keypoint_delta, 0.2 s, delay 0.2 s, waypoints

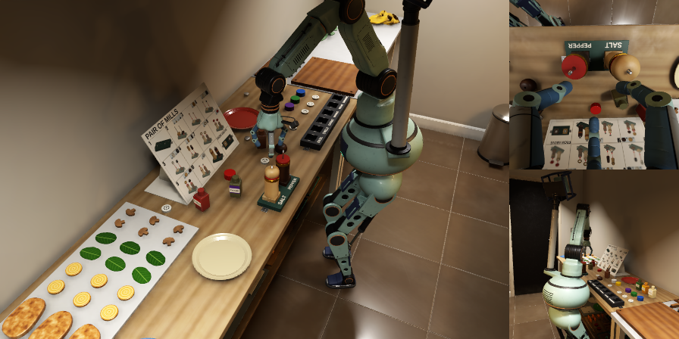R 46 895 1242, 0 100 -1, -83 0 -55, 73, tips 0 -45 147, 39 23 146, -39 22 146. Base. Camera 1088, -1 63 78, 100 1 0

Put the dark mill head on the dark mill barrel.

R500517547508500497493500506t500500500i500500500m500500500 B499501499
